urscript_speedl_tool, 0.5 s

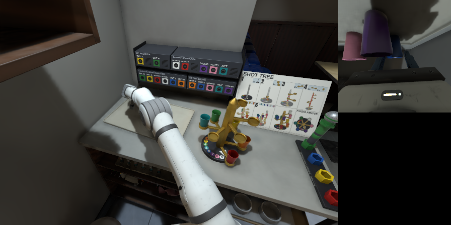R -207 562 891, 4 58 82, -100 0 5, 54. Base. Head -6 39. Camera 621, 0 63 77, 100 0 0

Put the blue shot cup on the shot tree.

speedl(in_tool([0.000, 0.000, 0.001, 0.00, 0.00, 0.00]), a=5)
rq_move(159)
set_base([0.000, 0.000, 0.000])
set_head([0.00, 0.00])
